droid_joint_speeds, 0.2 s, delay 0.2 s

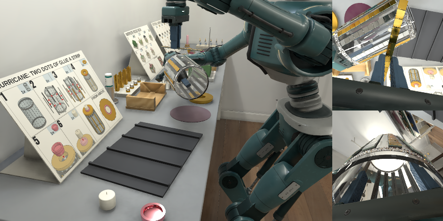R joints 40 41 -51 101 -39 60 -146, 389 -22 187, -25 97 -1, -43 -12 -90, 82. L joints 114 19 -90 93 -67 97 51, 416 27 302, 0 1 -100, 42 91 1, 12. Torso joints 368. Base. Camera 397 949 459, 5 -92 -40, -100 -5 0

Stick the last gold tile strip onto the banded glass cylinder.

[0.00, 0.00, 0.00, 0.00, 0.00, 0.00, 0.00, 0.00, -0.07, -0.18, 0.10, 0.23, -0.01, -0.10, -0.95, 0.93, 0.002, 0.000, 0.000, 0.00]
